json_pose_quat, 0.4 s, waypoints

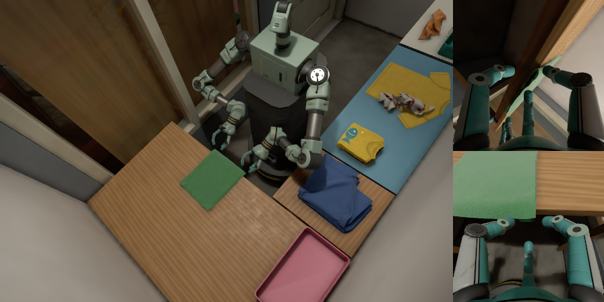R 464 -114 788, 85 3 -53, -23 -87 -43, 53, tips 0 -35 146, 30 17 147, -30 18 147. L 465 108 787, 85 -14 -50, 38 82 43, 54, tips 0 35 146, 30 -18 147, -30 -18 147. Base. Camera 851 605 2204, -24 -41 -88, -67 73 -16
{"right": {"position": [0.464, -0.114, 0.788], "rotation": [0.135, -0.849, 0.211, -0.465], "gripper": 0.053, "thumb": [0.000, -0.035, 0.146], "index": [0.030, 0.017, 0.147], "middle": [-0.030, 0.018, 0.147]}, "left": {"position": [0.465, 0.108, 0.787], "rotation": [0.490, 0.289, 0.818, 0.090], "gripper": 0.054, "thumb": [0.000, 0.035, 0.146], "index": [0.030, -0.018, 0.147], "middle": [-0.030, -0.018, 0.147]}, "base": [0.000, 0.000, 0.000]}

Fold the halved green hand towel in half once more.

{"right": {"position": [0.528, -0.109, 0.790], "rotation": [0.134, -0.848, 0.209, -0.468], "gripper": 0.060, "thumb": [0.000, -0.038, 0.146], "index": [0.033, 0.019, 0.147], "middle": [-0.033, 0.019, 0.147]}, "left": {"position": [0.526, 0.098, 0.797], "rotation": [0.492, 0.286, 0.817, 0.094], "gripper": 0.060, "thumb": [0.000, 0.038, 0.146], "index": [0.033, -0.019, 0.147], "middle": [-0.033, -0.019, 0.147]}}
